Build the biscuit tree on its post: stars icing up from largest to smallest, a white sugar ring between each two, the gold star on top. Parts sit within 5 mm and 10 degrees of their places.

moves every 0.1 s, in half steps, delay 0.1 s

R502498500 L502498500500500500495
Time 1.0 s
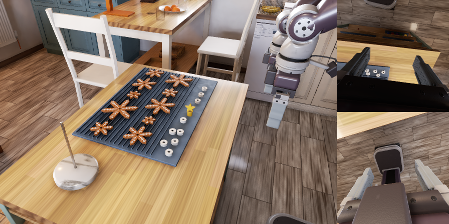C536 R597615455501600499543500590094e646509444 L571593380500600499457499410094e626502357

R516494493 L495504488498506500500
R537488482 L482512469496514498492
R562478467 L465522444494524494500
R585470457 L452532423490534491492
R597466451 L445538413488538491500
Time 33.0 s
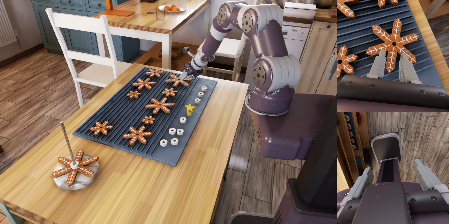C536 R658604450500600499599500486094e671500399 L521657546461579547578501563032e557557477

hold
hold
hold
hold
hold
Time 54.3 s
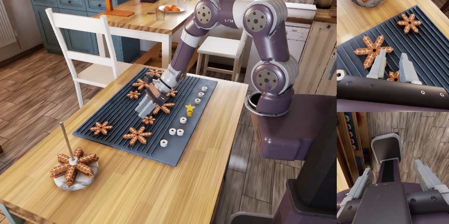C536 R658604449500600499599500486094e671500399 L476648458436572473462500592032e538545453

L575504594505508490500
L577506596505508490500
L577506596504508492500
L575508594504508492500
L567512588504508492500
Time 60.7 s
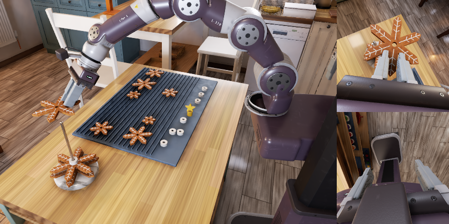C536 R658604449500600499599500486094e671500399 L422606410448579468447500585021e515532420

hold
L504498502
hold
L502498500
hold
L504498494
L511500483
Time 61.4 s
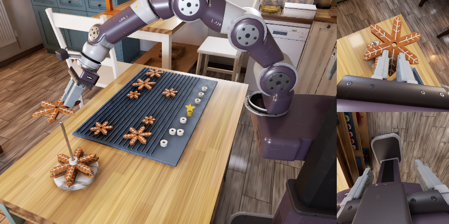C536 R658604449500600499599500486094e671500399 L422606410448579468447500585021e515532420

L516502473
L518502469
L520504467
L518504469
L515506475
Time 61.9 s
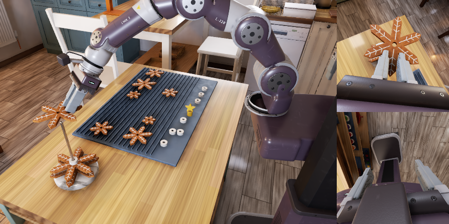C536 R658604449500600499599500486094e671500399 L426608402448579468447500585021e518529416

L511506481
L509508488
L504512496
L502520500
L502528500
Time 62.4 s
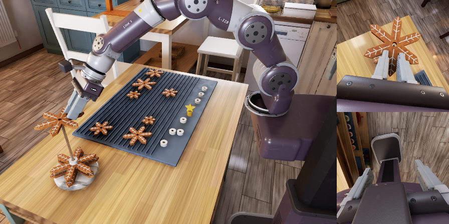C536 R658604449500600499599500486094e671500399 L428611399448579468447500585021e517530415

L502542500
L502556500
L502574500
L502592502
L502600502
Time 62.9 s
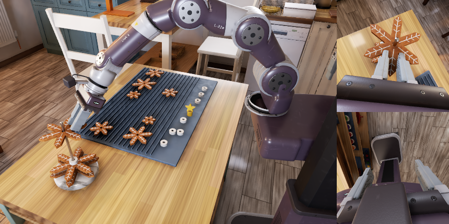C536 R658604449500600499599500486094e671500399 L428626399448579468447500585021e512540415

L502602502
L502586500
L502560500
L502536500500500502500
L502522500
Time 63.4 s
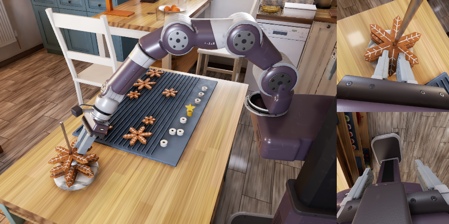C536 R658604449500600499599500486094e671500399 L428648399448579468447500585021e508554415

L502514500
L502508500
L502502500500500500510
hold
hold
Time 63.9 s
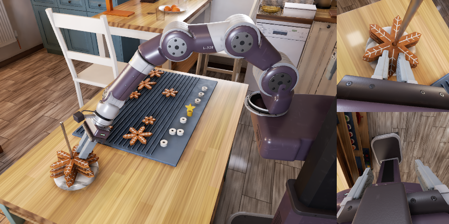C536 R658604449500600499599500486094e671500399 L428651399448579468447500585031e507556415

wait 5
L502496502
hold
hold
hold
L519480511
L537464522
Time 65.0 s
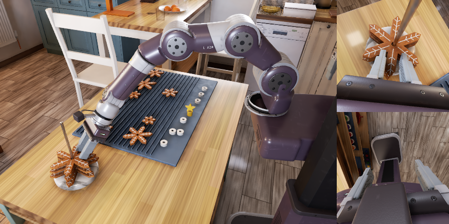C536 R658604449500600499599500486094e671500399 L428651399448579468447500585031e508555416

L564460538
L583470549498502502500
L597486553498504504500
L601500552498504506503
L601508552496504506500
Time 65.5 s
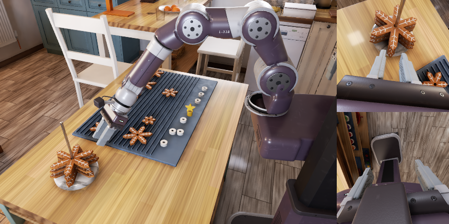C536 R658604449500600499599500486094e671500399 L447644410445577468449499586031e524545422

L601510552496504506500
L601510552496506506500
L601512552496506506500
L601512550496504506500
Re500502500 L601510550498504506503e544494536
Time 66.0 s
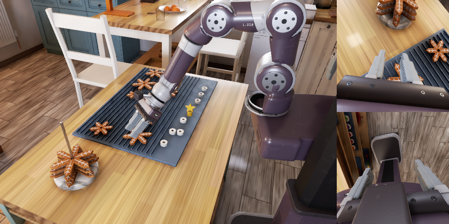C536 R658604449500600499599500486094e671500399 L472646424439572468453500588034e541544429

Re500504500 L601510550498506506500e536490546
L601510552496506506500e539496548
Re500502498 L601512552496506506500e545504553
Re500504498 L601512552498506506500e547506563
L601510550498506506500e555510563
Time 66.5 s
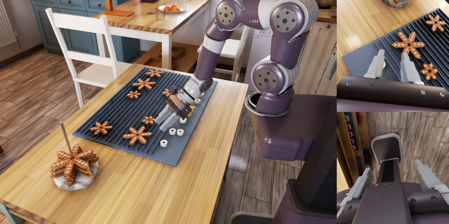C536 R658604449500600499599500486094e671501399 L498649437432567469458499591037e552544443

L598512547496506506500e565516560
L580524538496504506500e553530557
Re500500500 L554534529496504506500e538542546
L512536509e505540526
L478530493500502500500e475530511
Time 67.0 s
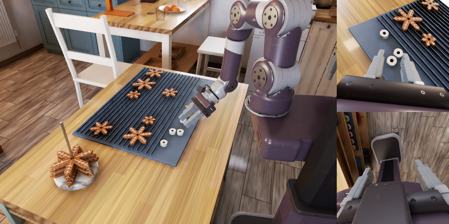C536 R658604449500600499599500486094e671501398 L517654447427561470462500593037e563551455

Re500498502 L475520489e476516501
L490506493
hold
hold
L494510498
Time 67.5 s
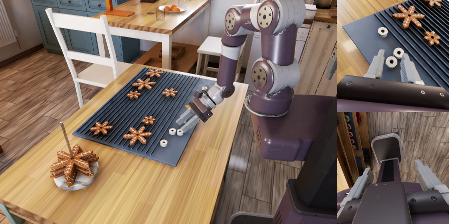C536 R658604449500600499599500486094e671501399 L513658445427562471463500593037e560554455

L488522495
L490526495500498500500
L496520498
L500510500
hold
